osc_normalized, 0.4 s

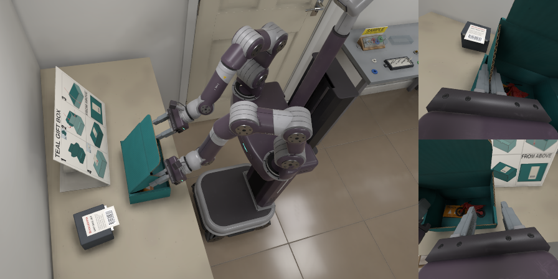R 469 -88 174, 80 -4 -60, 3 -99 12, 56. L 530 110 125, 90 9 -43, 14 -99 8, 6. Base. Camera 620 619 1270, -26 -48 -84, -95 28 14

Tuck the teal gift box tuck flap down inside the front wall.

[0.008, 0.058, 0.432, -0.139, 0.168, 0.379, -0.37, 0.002, 0.000, -0.001, 0.000, 0.000, 0.000, 1.00, 0.000, 0.000, 0.000]
